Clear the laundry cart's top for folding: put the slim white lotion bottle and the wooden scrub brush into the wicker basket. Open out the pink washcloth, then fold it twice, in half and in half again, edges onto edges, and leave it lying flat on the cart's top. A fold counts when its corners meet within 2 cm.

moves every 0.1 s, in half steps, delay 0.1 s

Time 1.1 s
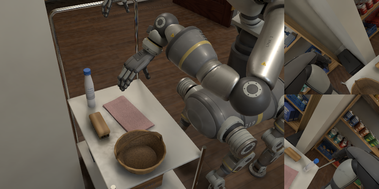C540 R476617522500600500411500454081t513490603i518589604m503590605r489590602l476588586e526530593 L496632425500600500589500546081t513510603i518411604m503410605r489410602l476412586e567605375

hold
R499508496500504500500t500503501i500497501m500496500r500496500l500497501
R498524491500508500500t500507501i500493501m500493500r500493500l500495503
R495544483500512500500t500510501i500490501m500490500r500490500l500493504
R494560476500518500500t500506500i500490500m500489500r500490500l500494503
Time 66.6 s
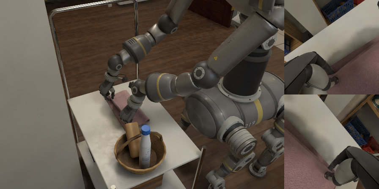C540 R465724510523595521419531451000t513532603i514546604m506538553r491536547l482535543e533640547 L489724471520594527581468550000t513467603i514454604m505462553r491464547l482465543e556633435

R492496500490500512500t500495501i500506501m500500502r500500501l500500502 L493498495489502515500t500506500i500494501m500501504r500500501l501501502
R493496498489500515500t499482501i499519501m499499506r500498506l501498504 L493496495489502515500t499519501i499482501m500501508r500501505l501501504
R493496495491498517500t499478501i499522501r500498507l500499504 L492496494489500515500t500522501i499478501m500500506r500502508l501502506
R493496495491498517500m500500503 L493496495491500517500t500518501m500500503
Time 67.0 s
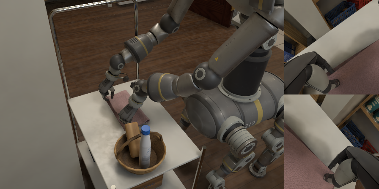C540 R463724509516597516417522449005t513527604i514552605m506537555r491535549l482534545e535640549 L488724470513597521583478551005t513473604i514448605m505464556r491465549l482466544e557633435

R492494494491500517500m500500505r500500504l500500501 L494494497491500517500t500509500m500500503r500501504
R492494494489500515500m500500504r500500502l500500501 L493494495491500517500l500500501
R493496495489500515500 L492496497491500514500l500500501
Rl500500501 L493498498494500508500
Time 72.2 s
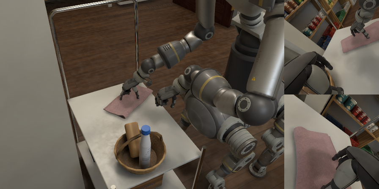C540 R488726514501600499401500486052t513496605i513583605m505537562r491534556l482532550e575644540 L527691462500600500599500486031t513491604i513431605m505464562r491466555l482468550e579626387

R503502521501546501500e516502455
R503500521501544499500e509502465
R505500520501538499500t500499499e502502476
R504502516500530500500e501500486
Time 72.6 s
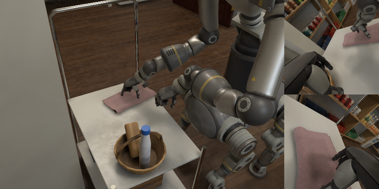C540 R489726519500600499402500520051t513496605i512583605m505537562r491534556l482532550e579645531 L527691462500600500599500486031t513491604i513431605m505464562r491466555l482468550e579626387

R501498510500520500500t499499500e500500492
R500482506500510500500e504498510
R500468503500500500500t500505500i500499500e507496537
R503466503500484500500t500509500i500496500e504490575
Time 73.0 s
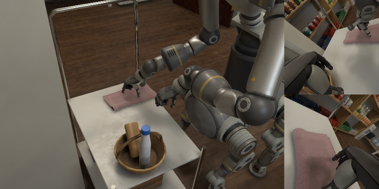C540 R489725521500600499406501535052t512495604i512583606m505537562r491534556l482532550e579645530 L527691462500600500599500486031t513491604i513431605m505464562r491466555l482468550e579626387

R510474505500468500500t501511500i501493500e493480610
R515486508500454500500t500505500i500491500e481470624
R519494509500444500500i500501500e477464614
R521498511499438499500t500507500i500497500m500500499r500500499l500500499
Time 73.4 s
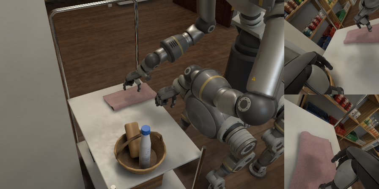C540 R492719523500600500400500509038t513505604i513575606m505537562r491534556l482532550e578641551 L527691462500600500599500487031t513491604i513431605m505464562r491466555l482468550e579625387

R523498514499440499500t500501500i500500499m501500500r501500500l501500500
R540498526500446500500t500501500m500500501
R559496538499454501500i500497500m500500501
R572496545497468500500t500504500i500496500m499500500
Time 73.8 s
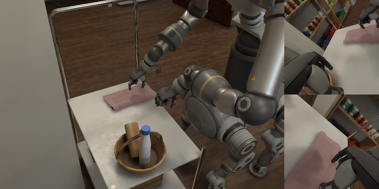C540 R497719526500600500404500472035t513508604i512574605m506537562r492533555l482532550e571631572 L527691462500600500599500486031t513491604i513431605m505464562r491466555l482468550e579625387

R569498545499480499500t500500501i500498500r499500500
R554498538500486500500t500499500i500499500
R538498527500490500500t500498500
R521500514
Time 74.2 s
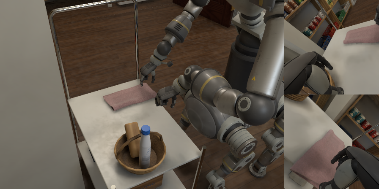C540 R512718536500600500411500454034t512508605i513572605m505537562r492533556l483532550e575621583 L527691462500600500599500486031t513491604i513431605m505464562r491466555l482468550e579625387

Rm501500500
R500500500
hold
R499500499
R488500490
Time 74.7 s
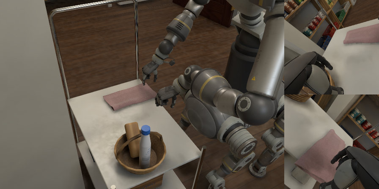C540 R514718537501600500412500453034t512507605i513571605m506537562r491533556l483532550e576619585 L527691462500600500599500486031t513491604i513431605m505464562r491466555l482468550e579625387

R477500478
R463500463
R451500450
R442500440501502501500
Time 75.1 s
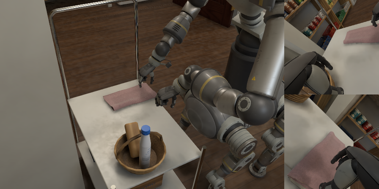C540 R508718531501600500412500453034t512507605i513571605m506537562r491533556l483532550e572622583 L527691462500600500599500486031t513491604i513431605m505464562r491466555l482468550e579625387

R435500432
R432500429
R431500431
R434500431e438532456
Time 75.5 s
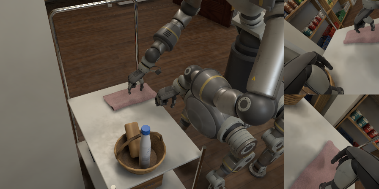C540 R494718516500600500411500454034t512507605i513571605m506537562r491533556l483532550e562630575 L527691462500600500599500486031t513491604i513431605m505464562r491466555l482468550e579625387

R435500432500502500500e440530452
R440502438
R450504448
R472516469
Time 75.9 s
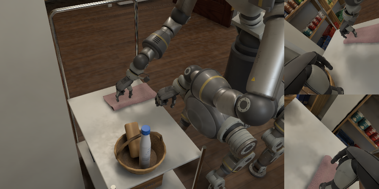C540 R480719502500600500411500454034t512507605i513571605m506537562r491533556l483532550e550637565 L527691462500600500599500486031t513491604i513431605m505464562r491466555l482468550e579626387

R489526488
R497524500
R497516506
R497514508
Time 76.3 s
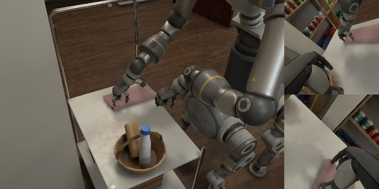C540 R478723500500600500411500454034t512507605i513571605m506537562r491533556l483532550e546639559 L527691462500600500599500486031t513491604i513431605m505464562r491466555l482468550e579626386

R495512510
R495510510
R494508511
R497506508
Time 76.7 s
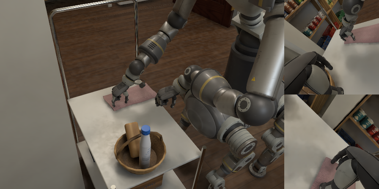C540 R477726502500600500411500454034t513507605i513571605m506537562r491533556l483532550e545639558 L527691462500600500599500486031t513491604i513431605m505464562r491466555l482468550e579626387

R498502504
R500486500
R503470503t500501500i500498500
R516464515t500503500i500497500
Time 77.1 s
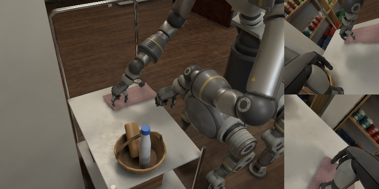C540 R476724503500600500411500454034t513507605i513571605m506537562r491533556l483532550e545639559 L527691462500600500599500486031t513491604i513431605m505464562r491466555l482468550e579626387

R533470530t500508500i500492500m500500498r500501498l500501499
R552482547t501513499i501488499m500500497r500500497l500500498
R565492559t500499500i500502500m499500500r500500501l500501500
R572498567500498500500i500506500m500500502r500500501l500500501
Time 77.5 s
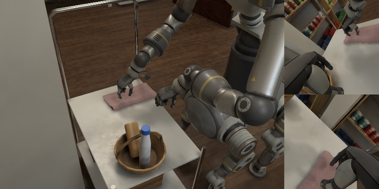C540 R485719511500600500411500454020t513516604i513562605m506537560r491534554l482533549e551635568 L527691462500600500599500486031t513491604i513431605m505464562r491466555l482468550e579626387

R575500570m500500502
R575500570
R575500567499500499500
R568500559
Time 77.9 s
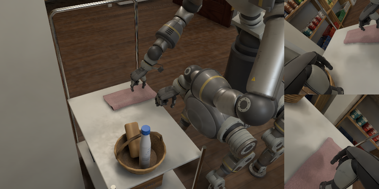C540 R501718525500600500411500454031t513510605i513570605m505537562r491534555l482533550e564627578 L527691462500600500599500486031t513491604i513431605m505464562r491466555l482468550e579626386

R560500553500498500500
R545500540
R531500528
R516500515
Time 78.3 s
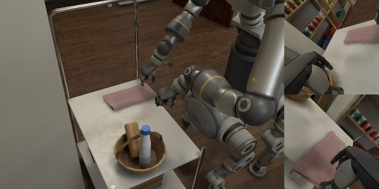C540 R512718535500600500412500453031t513509605i513570605m505537562r491534555l482533550e575620584 L527691462500600500599500486031t513491604i513431605m505464562r491466555l482468550e579626386

hold
hold
hold
R497506500497500506500t500498500i500501500
R497512500492500512500
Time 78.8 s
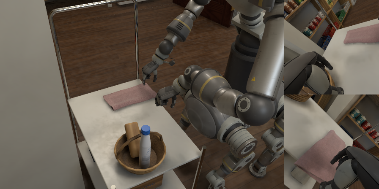C540 R514718537500600500412500453031t513509605i513570605m505537562r491534555l482533550e577619584 L527691462500600500599500486031t513491604i513431605m505464562r491466555l482468550e579626387

R499520499489502521500i500501500
R499526499488502525500
R500526497488502525500
R500526497489502524500
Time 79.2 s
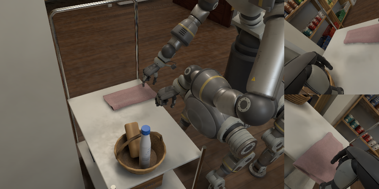C540 R513722536487599493413485454034t512508605i513571605m505537562r491534555l482533550e584625576 L527691462500600500599500486031t513491604i513431605m505464562r491466555l482468550e579626387

R501530499492502515500
R500532500497500508500t500501500i500498500
R497520500497500506500t500503500i500496500
R497508497497500506500t500508500i500492500m500500498r500500498l500500498
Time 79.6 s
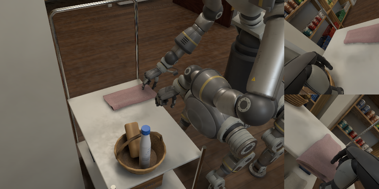C540 R512728536475596487415472456033t512508605i513570605m505537562r491534555l482533550e587631565 L527691462500600500599500486031t513491604i513431605m505464562r491466555l482468550e579626387

R496502498498500504500t500502500i500497500m499500500r500500501l501500500
R497500500498500504500t500502500i500497500
R496500498t501506499i501492499m500500499r500500499l501500500
R494498497500500497500t501512498i501488498m501500497l500500498
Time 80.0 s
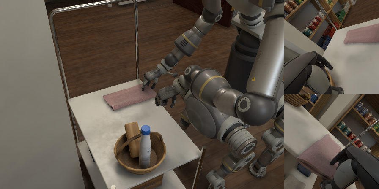C540 R511729536471595485416467456027t513512605i513566605m505537562r492534555l482533550e587632563 L527691462500600500599500486031t513491604i513431605m505464562r491466555l482468550e579626387

R494498497503500492500t501512498i501487498
R494496497506500489500t500510498i501489498m500500497r500500498l500500498
R492494497509500486500t500508499i500494499m500500497r500500498l501500498
R492496497508500485500t500505499i500498500r500500498
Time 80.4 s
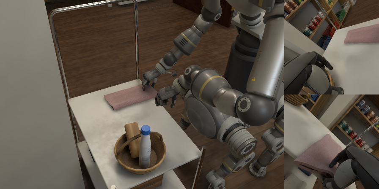C540 R511729535474596486415471456015t513519604i513556604m506537559r492534554l482533548e586631565 L527691462500600500599500486031t513491604i513431605m505464562r491466555l482468550e579626387

R492498497506500486500t500505499i500498500m500500498r500500498l500500498
R490496495506500486500t500507499i500496500m500501498r500500498
R490496495506500486500t500509499r500500498
R493498495508500485500i500496499r500501498l500501499
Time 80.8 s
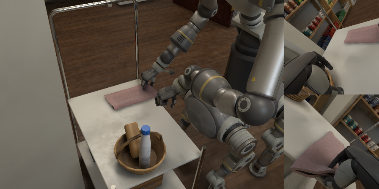C540 R509727534486599493412484455009t513523603i514552604m505537556r492533551l482533546e581629571 L527691462500600500599500486031t513491604i513431605m505464562r491466555l482468550e579626387

R493496495509500483500t501507499i501494499m500500499
R493496495509500483500t501507498i501493498l500501499
R496498498506500489500t501507498i501493498m500500498r500501499l500501499
Rr500501498l500501498
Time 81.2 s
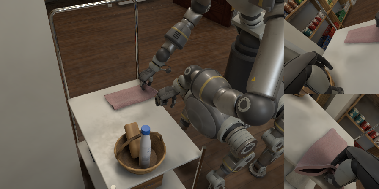C540 R508727534497600499411497454002t513529603i514549604m506537554r492534549l482534545e573627577 L527691462500600500599500486031t513491604i513431605m505464562r491466555l482468550e579626387

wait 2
Ri501493498r500501499
R500502500t500505499
hold
Rt500506499i501493498
hold
Ri501492498
hold
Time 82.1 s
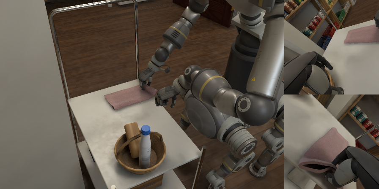C540 R508727534499600500411499454000t513531603i513549604m506537553r492536547l482535543e572627578 L527691462500600500599500486031t513491604i513431605m505464562r491466555l482468550e579626387

R497498500t501507498e488496508
R492488497503500494500i502491497e474488519
R485478492505500490500t501508498
R479464489506500486500
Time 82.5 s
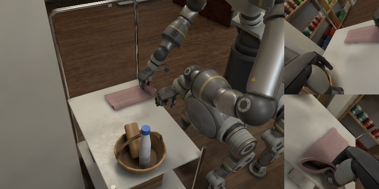C540 R507725533502600501411502454000t513531603i514548604m506537553r492536547l482535543e569626580 L527691462500600500599500486031t513491604i513431605m505464562r491466555l482468550e579626387

R475456488508500482500
R468456483508500482500
R463458480508500485500
R458462478506498489500
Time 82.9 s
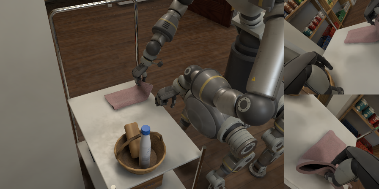C540 R502716530514599507412515455000t513531603i514548604m506537553r492536547l482535543e556620586 L527691462500600500599500486031t513491604i513431605m505464562r491466555l482468550e579626387

R457468477502498493500t500508497
R463478480502500496500
R474486486
R486492494
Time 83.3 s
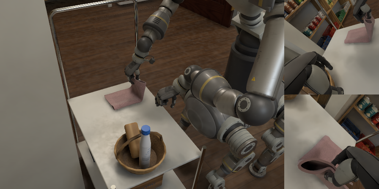C540 R493710526518598509413520455000t513531603i514547604m506537553r492536547l482535543e545619586 L527691462500600500599500486031t513491604i513431605m505464562r491466555l482468550e579626387

hold
hold
hold
R499500499
Re527518488
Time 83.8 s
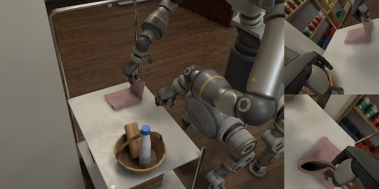C540 R492709526518598509413521455000t513530603i514547604m506537553r492536547l482535543e544619586 L527691462500600500599500486031t513491604i513431605m505464562r491466555l482468550e579626387

Re553534478
Re565540470
Re564540463
Re563540456
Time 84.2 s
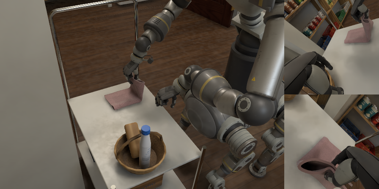C540 R492709525518598509413520455000t513531603i514547604m506537553r492536547l482535543e553624582 L527691462500600500599500486031t513491604i513431605m505464562r491466555l482468550e579626387

Re560540447
Re558540442
Re554538434
Re550536427
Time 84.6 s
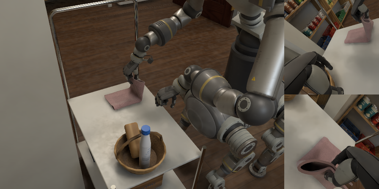C540 R492709525518598509413520455000t513531603i514547604m506537553r492536547l482535543e566633571 L527691462500600500599500486031t513491604i513431605m505464562r491466555l482468550e579626387

Re542534421
Re536530415
Re529528411
R500500500e519520423
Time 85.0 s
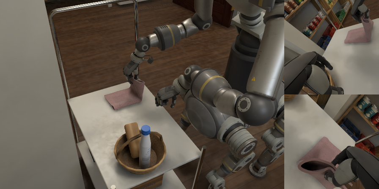C540 R492709525518598509413520455000t513531603i514547604m506537553r492536547l482535543e576640555 L527691462500600500599500487031t513491604i513431605m505464562r491466555l482468550e579626387

Re509510459
L500500500
hold
hold
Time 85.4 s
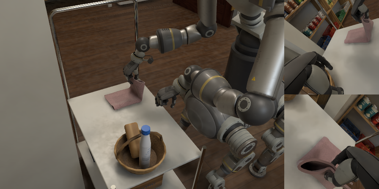C540 R492709526518598509413520455000t513531603i514547604m506537553r492536547l482535543e578643544 L527691462500600500599500486031t513491604i513431605m505464562r491466555l482468550e579626387

hold
hold
hold
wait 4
R483494494e481502509
